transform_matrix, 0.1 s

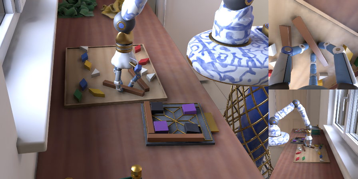R 477 36 23, 0 1 -100, 99 -10 0, 33, tips 0 -24 146, 22 12 147, -20 12 146. Base. Camera 640 1050 667, -17 -82 -54, -98 18 3
matrix: 0.104 0.995 0.003 0.477 0.995 -0.104 0.006 0.036 0.006 0.002 -1.000 0.023; gripper: 0.033; thumb: 0.000 -0.024 0.146; index: 0.022 0.012 0.147; middle: -0.020 0.012 0.146
base: 0.000 0.000 0.000

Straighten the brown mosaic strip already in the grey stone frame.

matrix: 0.104 0.995 0.003 0.477 0.995 -0.104 0.006 0.036 0.006 0.003 -1.000 0.027; thumb: 0.000 -0.025 0.146; middle: -0.021 0.012 0.146
